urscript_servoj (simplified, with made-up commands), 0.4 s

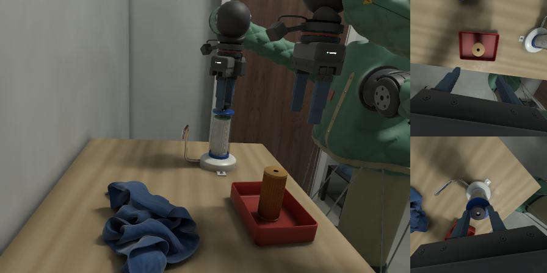R joints 109 -3 -93 87 -71 87 -58, 632 328 186, 0 0 -100, -55 -83 0, 41. L joints -13 89 39 121 103 -113 33, 511 569 231, 0 0 -100, -1 -100 0, 81. Torso joints 466. Base. Camera 728 1070 339, -7 -94 -32, -100 4 8
right: servoj([1.9070, -0.0498, -1.6208, 1.5187, -1.2388, 1.5155, -1.0046])
right: rq_move(161)
left: servoj([-0.2190, 1.5550, 0.6813, 2.1138, 1.7998, -1.9688, 0.5733])
left: rq_move(68)
set_torso([0.466])
set_base([0.000, 0.000, 0.0000])

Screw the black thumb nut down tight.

right: servoj([1.8478, -0.0492, -1.5551, 1.5172, -1.3024, 1.5782, -1.8505])
left: servoj([-0.2183, 1.5559, 0.6819, 2.1132, 1.8010, -1.9696, 0.5733])
set_torso([0.465])
set_base([0.000, 0.000, 0.0003])
